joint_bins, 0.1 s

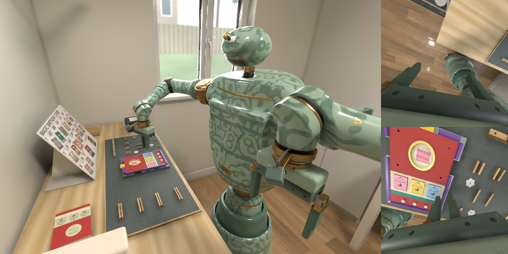R joints 74 88 -83 124 -127 90 -9, 355 -407 70, 0 1 -100, 33 -94 -1, 17. L joints 106 79 -77 135 153 -130 105, 335 320 250, -1 0 -100, -1 -100 0, 110. Torso joints 289. Base. Camera 651 453 555, -52 -76 -39, -83 56 1

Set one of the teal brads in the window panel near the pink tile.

129 122 131 110 131 131 114 43 128 128 128 128 128 128 128 255 128 128 128 128
